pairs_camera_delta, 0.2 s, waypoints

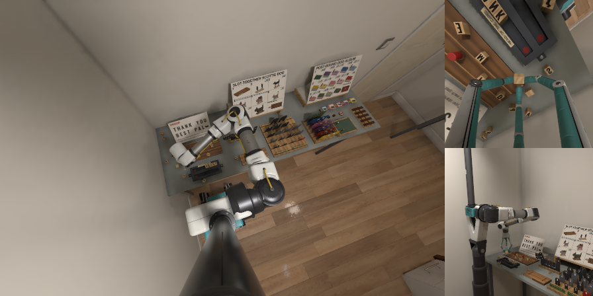R -267 108 1098, -9 32 94, -78 57 -27, 20, tips 0 -18 199, 16 10 200, -10 6 197. Base. Camera 1139, 0 -36 -93

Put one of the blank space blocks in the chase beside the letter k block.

position x=+78 y=+15 z=-3 rotation rx=-0.3 ry=-8.5 rz=-21.9 grip=-15 thumb thumb_x=+0 thumb_y=+5 thumb_z=-2 index index_x=-5 index_y=-7 index_z=-2 middle middle_x=+0 middle_y=+0 middle_z=+0 | base forward=+0 left=+0 turn_left=+0.0
